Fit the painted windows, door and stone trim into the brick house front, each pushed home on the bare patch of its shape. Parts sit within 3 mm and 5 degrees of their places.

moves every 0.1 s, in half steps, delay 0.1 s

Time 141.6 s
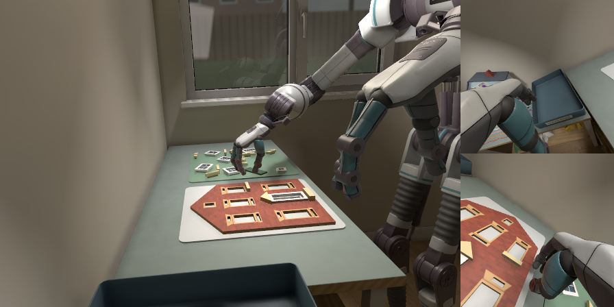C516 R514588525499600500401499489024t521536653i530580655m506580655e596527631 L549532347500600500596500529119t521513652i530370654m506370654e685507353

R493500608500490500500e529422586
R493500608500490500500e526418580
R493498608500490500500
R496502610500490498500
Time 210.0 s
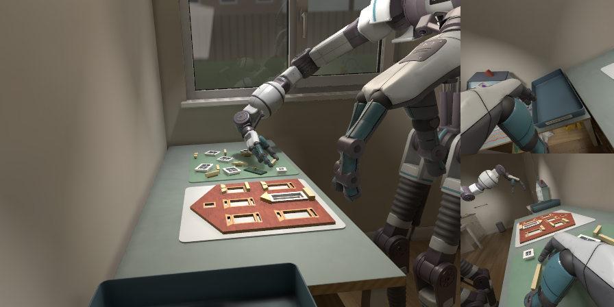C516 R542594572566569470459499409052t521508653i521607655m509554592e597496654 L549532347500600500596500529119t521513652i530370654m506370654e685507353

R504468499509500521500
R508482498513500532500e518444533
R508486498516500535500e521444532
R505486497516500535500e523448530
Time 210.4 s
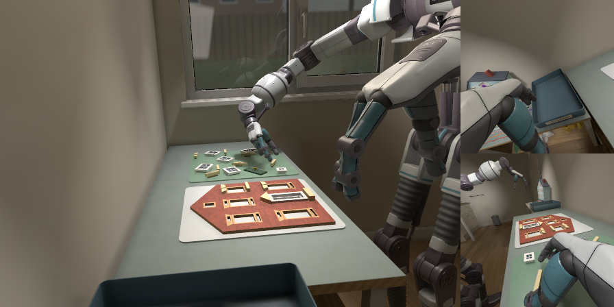C516 R542589573554580475460499409052t521508653i521607655m509554592e600487660 L549532347500600500596500529119t521513652i530370654m506370654e685507353

R507488496514500534500
R510490498514500534500
R508488498514500534500
R507486496516500533500
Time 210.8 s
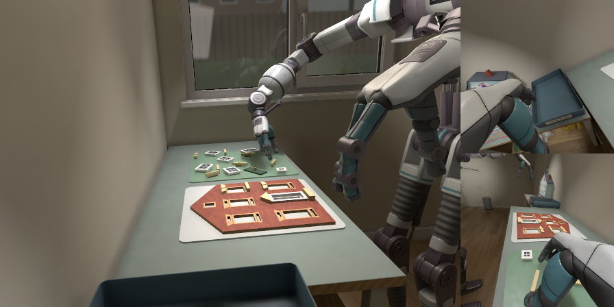C516 R543587572533593485460499408052t521508653i521607655m509554592e605478665 L549532347500600500596500529119t521513652i530370654m506370654e685507353

R509488496516500533500
R507488496516500535500
R508490498514498536500
R507492496510498526500
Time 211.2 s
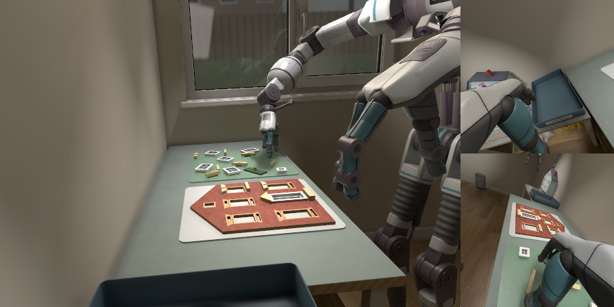C516 R543585572510599496460500408052t521508653i521607655m509554592e609470669 L549532347500600500596500529119t521513652i530370654m506370654e685507353

hold
hold
hold
hold
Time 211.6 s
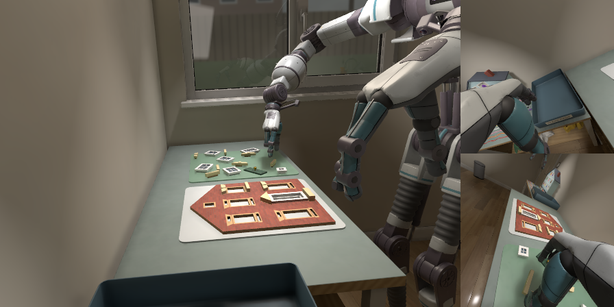C516 R543584572501600499460500408052t521508653i521607655m509554592e611467670 L549532347500600500596500529119t521513652i530370654m506370654e685507353

hold
hold
Rt500499500i500502500m500500502
Rt500494501i502508501m499502517
Rt500486500i505513501m498517542
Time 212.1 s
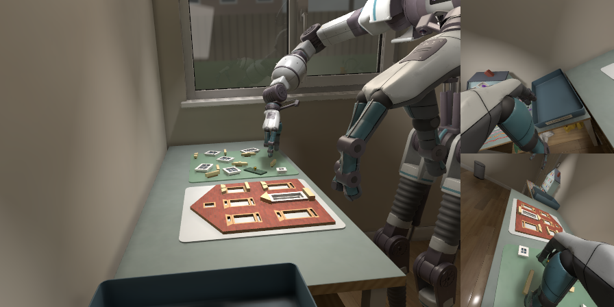C516 R543584572501600499460500408053t521508653i521608655m509554593e611467670 L549532347500600500596500529119t521513652i530370654m506370654e685507353

Rt500483499i507514500m497554556
Rt500484498i507513498m498564542
Ri504509498m499552519
Rm500530503
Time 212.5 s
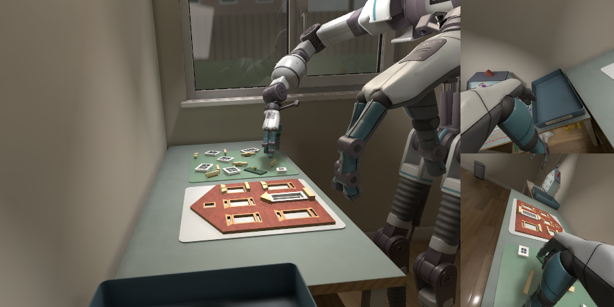C516 R543584572501600499460500408101t521490653i528624655m506599652e611467670 L549532347500600500596500529119t521513652i530370654m506370654e685507353

Rm500515500
hold
hold
R500500500500506500500
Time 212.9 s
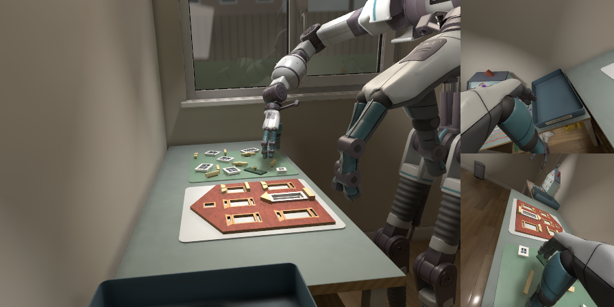C516 R543584572501600499460500408119t521486652i530630653m505630655e611467670 L549532347500600500596500529119t521513652i530370654m506370654e685507353

R500500500500512500500t500507502i500495501m500498500
R500502502500520500500t500510502i500492501m500495500
R500504502500528500500t500513501i500489501m500491500
R500504502500534500500t500512500i500490500m500490500
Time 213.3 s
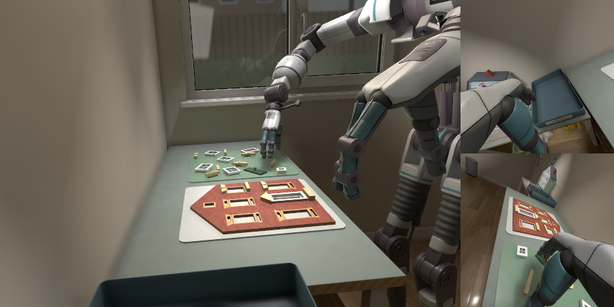C516 R543584572501600499453500412115t521491653i530625655m505628654e611466671 L549532347500600500596500529119t521513652i530370654m506370654e685507353

R502502500500536502500t500510500i500490500m500489500
R502502500500538502500t500509500i500490500m500489500e513506505
R500502500500540500500t500510500i500489500m500489500
R500504502500544500500t500511500i500489500m500489500
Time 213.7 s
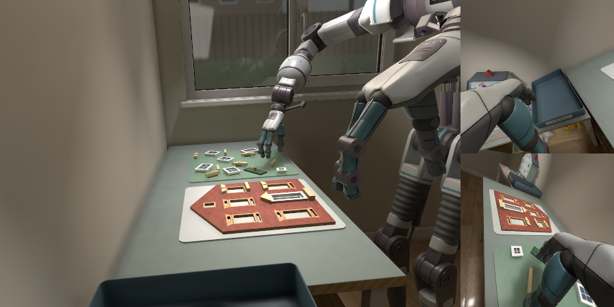C516 R543585572501600500434500425088t521505654i530611655m505615654e613466671 L549532347500600500596500529119t521513652i530370654m506370654e685507353

R498502500498544502500t500510500i500489500m500489500
R496502501500540502500t500509500i500489500m500489500
R498504500500540500500t500509500i500489500m500489500
R498502500500540502500t500508500i500489500m500489500
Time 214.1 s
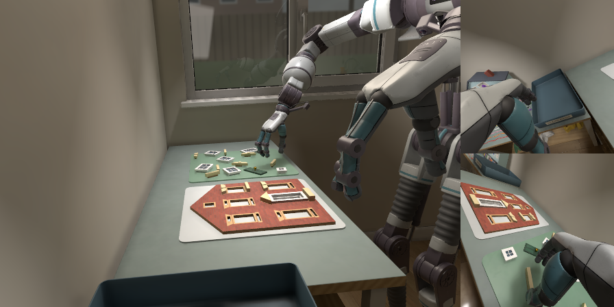C516 R543586573500600499414500448062t521517653i530597655m505601654e614469671 L549532347500600500596500529119t521513652i530370654m506370654e685507353

R500504502500540502500t500509500i500489500m500489500
R500502500500540500500t500509500i500489500m500489500
R500504502500540500500t500510500i500494500m500489500
R500504500502540500500t500510500i500494500m500495500
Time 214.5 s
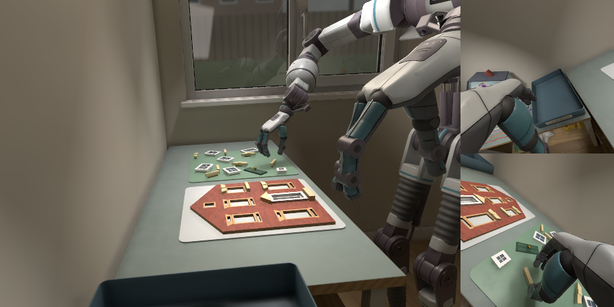C516 R543586573500600499403499475038t521528654i530584655m506587655e614473671 L549532347500600500596500529119t521513652i530370654m506370654e685507353

R500504500502540500500t500504500m500495500
R500504500502540500500t500504500m500497500
R500504502502540500500t500503499i500497499
R500506500502540500500t500501500i501500500
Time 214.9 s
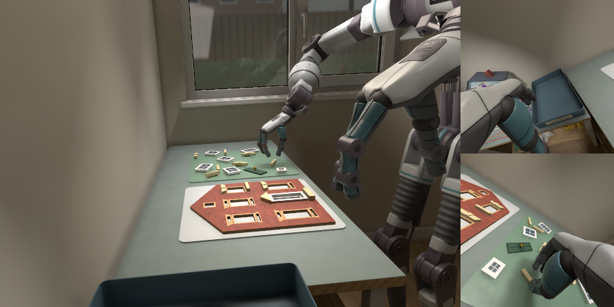C516 R543587574499600499400500507022t521536654i530578655m506579655e613483668 L549532347500600500596500529119t521513652i530370654m506370654e685507353

R500506500502540500500t500501500i500501500m500499500
R502506500502534500500i500501500
R500506500502528500500t500501500
R500508500502520500500e491524488
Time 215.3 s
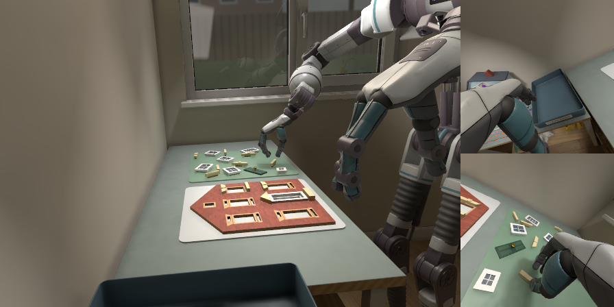C516 R543588574499600499405500530020t521537653i530578655m506578654e612490665 L549532347500600500596500529119t521513652i530370654m506370654e685507353

R500510500500512500500
hold
R500504500
hold
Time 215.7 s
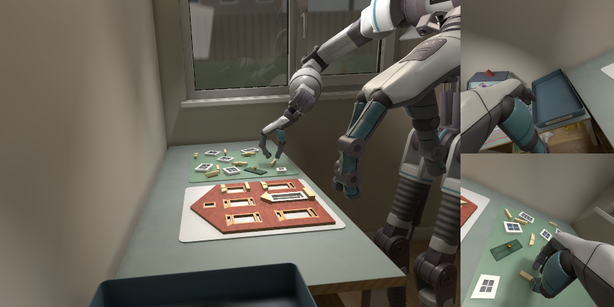C516 R543589574499600499408500540020t521538653i530578654m506578654e611493663 L549532347500600500596500529119t521513652i530370654m506370654e685507353

hold
hold
R502508500502500500500
R502516500
R502522500
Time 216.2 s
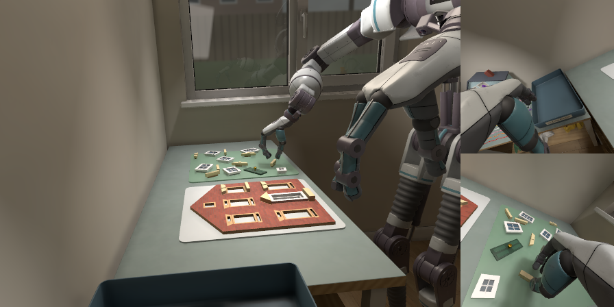C516 R543589574499600500408499539020t521538653i530578654m506578654e611494663 L549532347500600500596500529119t521513652i530370654m506370654e685507353

R500522500t500502500i500499500m500498500
R500520500t500506500i500496500m500495500
R500516500m500495500
Rt500505500i500496500m500495500
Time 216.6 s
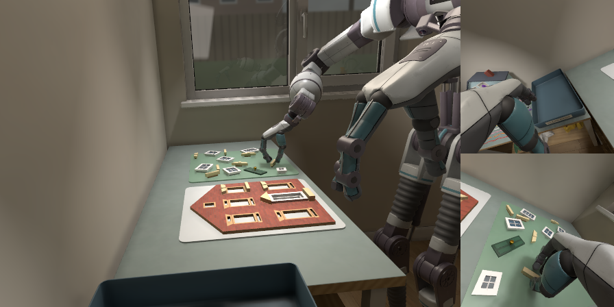C516 R543594574500600500408500539016t522540653i530576654m506576655e611497662 L549532347500600500596500529119t521513652i530370654m506370654e685507353

R500504500t500505500i500495500m500495500
R500502500t500501500m500495500
Rt500504498i500499499m500499499
Rt501511496i500496498m500498498
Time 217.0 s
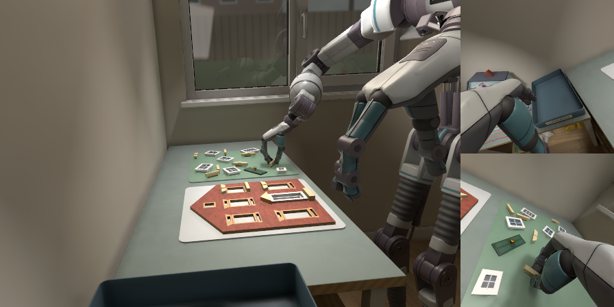C516 R543595574499600500408499539008t522543654i530572655m505571655e611497662 L549532347500600500596500529119t521513652i530370654m506370654e685507353

Rt502518494i500492497m501497498
Rt501518494i500490496m501495497
Ri499489496
Ri499489496m500494497
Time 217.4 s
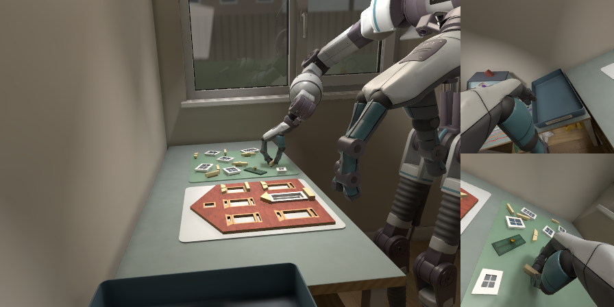C516 R543595574500600500408499539006t522546653i530572654m506572654e611498662 L549532347500600500596500529119t521513652i530370654m506370654e685507353

hold
R500496500
R500482500
R501466496
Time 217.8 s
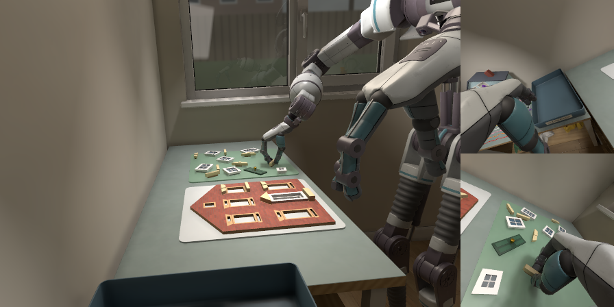C516 R543595574500600500408499539006t521546653i529572654m506571654e611497662 L549532347500600500596500529119t521513652i530370654m506370654e685507353

R503456479500494500500
R507454457500490500500
R509466430502484500500
R510484408502478502500
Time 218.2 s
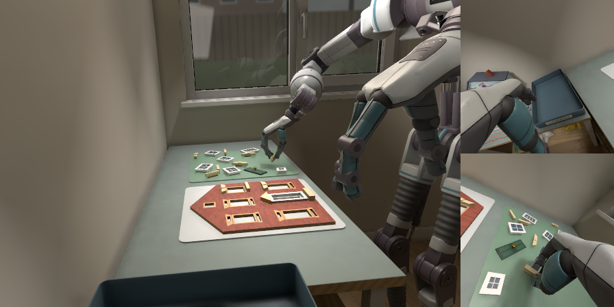C516 R544587570499600500407499536006t521546653i529572654m506571654e611496662 L549532347500600500596500529119t521513652i530370654m506370654e685507353

R512498395500476502500e473566453
R513500395500476502500
R513500395500474500500
R516500396500474500500
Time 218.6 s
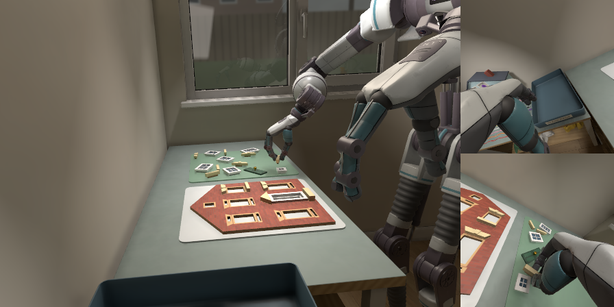C516 R546585550498600501402498521006t521546653i529572654m506571654e605508653 L549532347500600500596500529119t521513652i530370654m506370654e684507353

R514500397498476502500
R514502397498476502500e472552439
R512502397498476502500e469548435
R512504399500476500500e471544435
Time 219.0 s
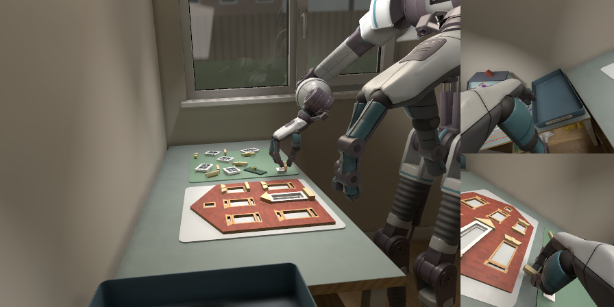C516 R549585528497600501400497503006t521546653i529572654m506571654e601521641 L549532347500600500596500529119t521513652i530370654m506370654e684507353

R513514413500480500500e481540443
R508520433498484502500e488530456
R506528464498490500500
R503524485
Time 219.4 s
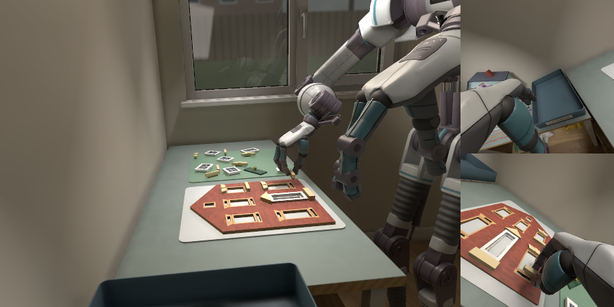C516 R551587510496600501401496489006t521546653i529572654m506571654e596529629 L549532346500600500596500529119t521513652i530370654m506370654e685507353

R500512498
hold
hold
hold
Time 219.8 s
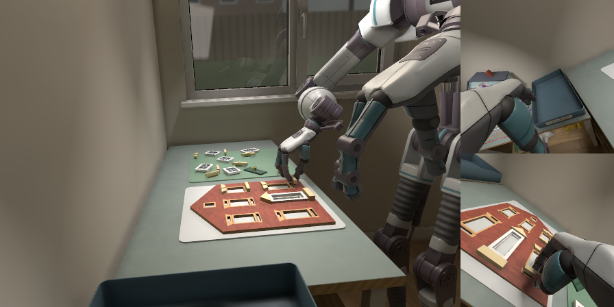C516 R551591508496600500401496487006t521546653i529572654m506571654e596531627 L549532347500600500596500529119t521513652i530370654m506370654e685507353

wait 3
R500502500
R502506498500502500500
R500508498
R498508500
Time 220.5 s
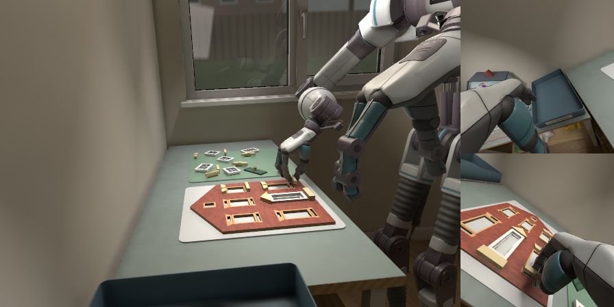C516 R551591508496600500401496487006t521546653i529572654m506571654e596531627 L549532347500600500596500529119t521513652i530370654m506370654e685507353

R496506501
R496506501
R496506501
R497506503
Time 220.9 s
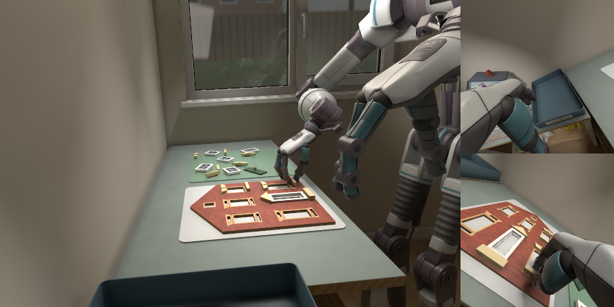C516 R550593508496600500401496488006t521546653i529572654m506571654e597531627 L549532347500600500596500529119t521513652i530370654m506370654e685507353

R498506502
R498506500
R500506500
R500506500
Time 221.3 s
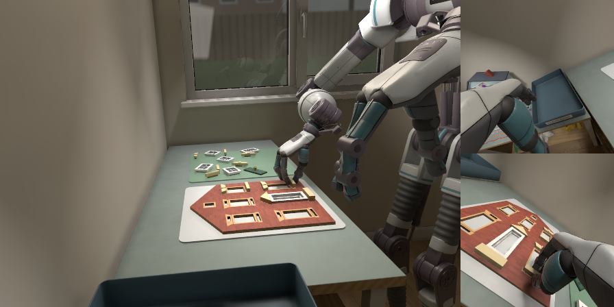C516 R550594509496600500401496488006t521546653i529572654m506572654e597532627 L549532347500600500596500529119t521513652i530370654m506370654e685507353

hold
R500506500
Rt502515495
R500500500
R498496500
